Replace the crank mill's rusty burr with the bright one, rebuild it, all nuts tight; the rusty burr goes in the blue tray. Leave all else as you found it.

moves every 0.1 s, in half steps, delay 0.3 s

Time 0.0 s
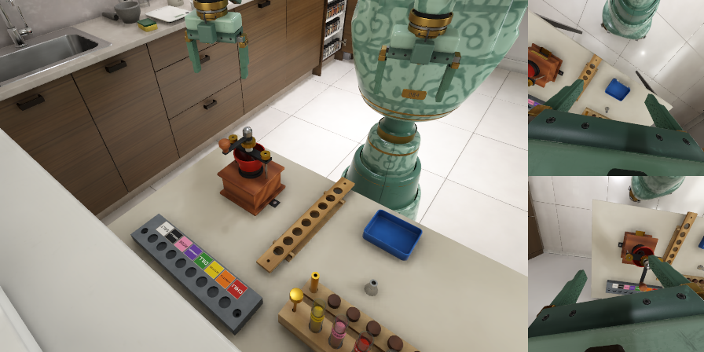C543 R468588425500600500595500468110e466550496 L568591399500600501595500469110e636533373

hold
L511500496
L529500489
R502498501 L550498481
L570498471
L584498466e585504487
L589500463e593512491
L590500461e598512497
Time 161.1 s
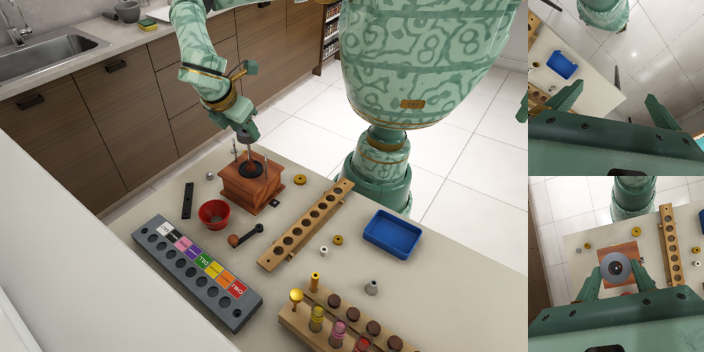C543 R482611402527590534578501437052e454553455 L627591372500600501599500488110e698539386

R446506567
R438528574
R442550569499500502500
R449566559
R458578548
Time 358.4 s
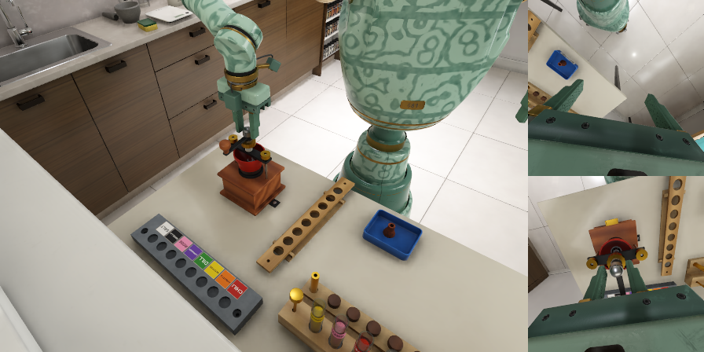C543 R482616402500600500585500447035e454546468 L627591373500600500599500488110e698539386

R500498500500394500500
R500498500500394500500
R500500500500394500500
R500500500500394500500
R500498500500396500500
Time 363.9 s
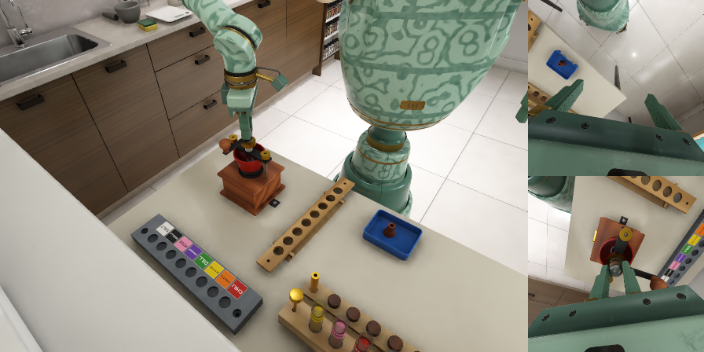C543 R482616402500600499489500401034e454545468 L627591373500600500599500488110e698539386

R500490500
R500472500
R500460503
R500460503500496500500
R499466502502486501500
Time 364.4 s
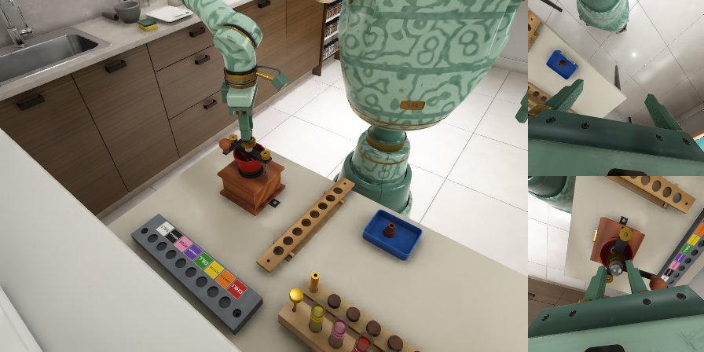C543 R482613402501600499489499401035e454544468 L627591373500600500599500488110e698539386

R496474505502476501500
R491476511500470500500
R487474517500468500500
R483476525500466500525
R478478531500464500500
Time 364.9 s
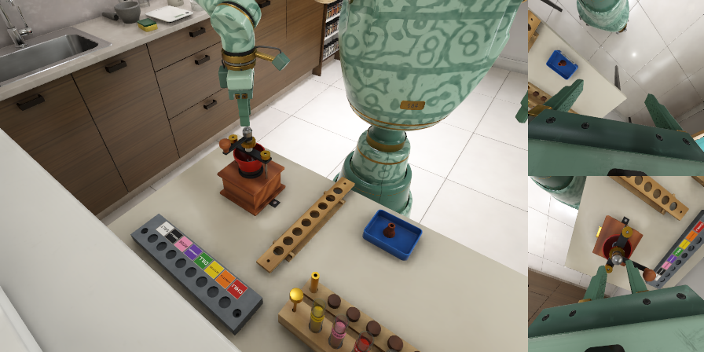C543 R482605403500600500502500400035e454542470 L627591372500600501599500488110e698539386

R474480538500464500500
R467480546501464498500
R461482551500464500500
R457486555500466500500
R457488555500470500500
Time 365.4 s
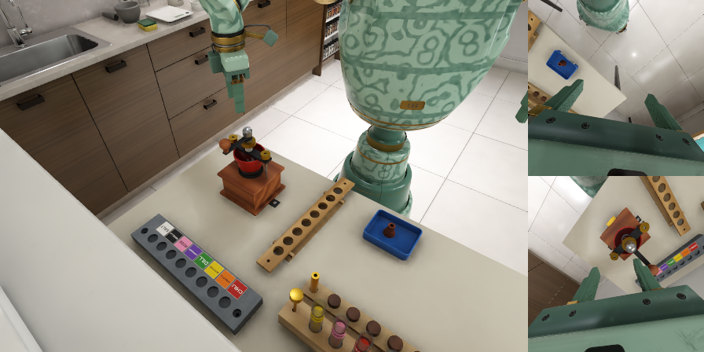C543 R474598412501600500538500407060e459527482 L627591373500600501599500488110e698539386

R461490551502474501500
R471494541502480501500e518496539
R478496531500486500500
R485498519500490500500
hold
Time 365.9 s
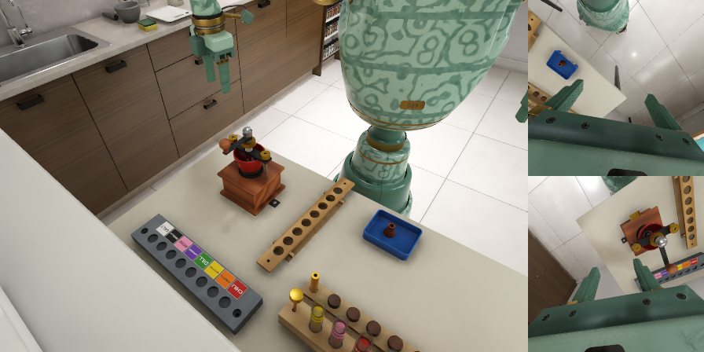C543 R464596426500600500561499420060e466521497 L627591373500600500599500488110e698539386

R499498502
hold
hold
hold
R500500500
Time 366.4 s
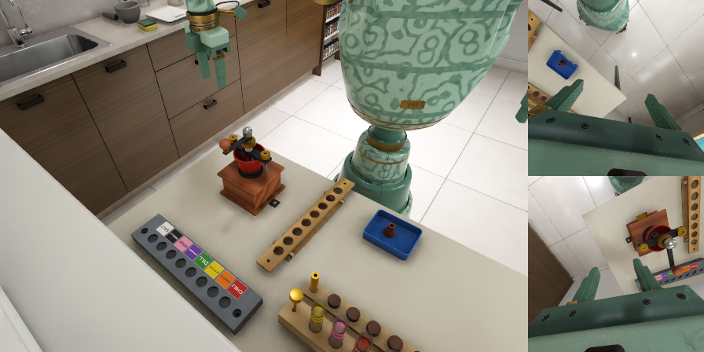C543 R462595429501600500564499423060e467521499 L627591372500600501599500488110e698538386

hold
hold
hold
hold
hold
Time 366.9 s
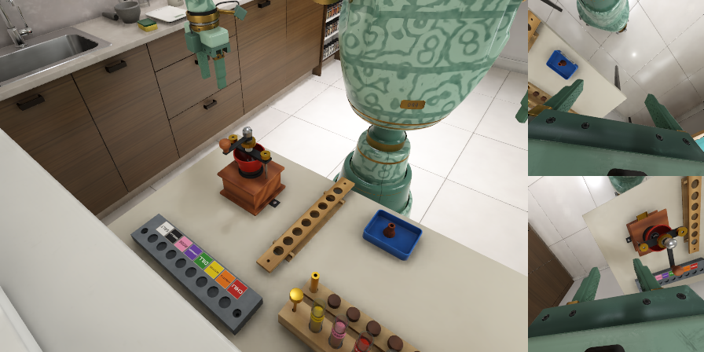C543 R462596429500600500564500423060e467521499 L627591373500600500599500488110e698538386

hold
hold
hold
hold
hold
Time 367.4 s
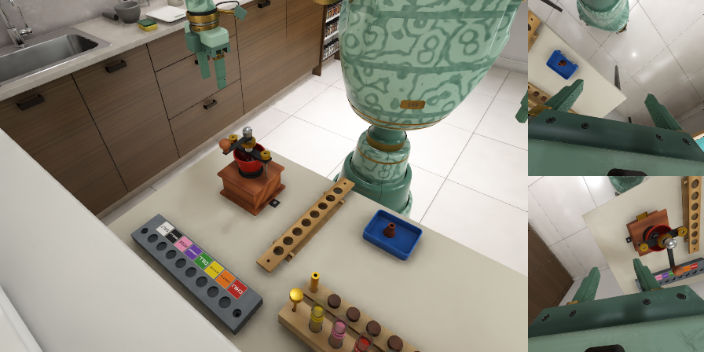C543 R462595429500600500564500423060e467521499 L627591373500600500599500488110e698538386

done
